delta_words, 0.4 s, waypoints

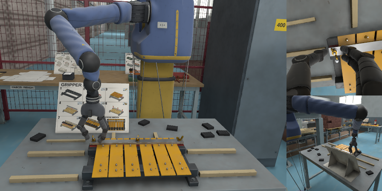R -214 513 953, 0 100 2, 99 0 -11, 39, tips 0 -31 176, 15 27 177, -15 34 178. Base. Camera 607, 1 30 95, 100 -5 0

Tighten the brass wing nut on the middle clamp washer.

R up 18 close 7t500505500i500497501m500494500 B500500499
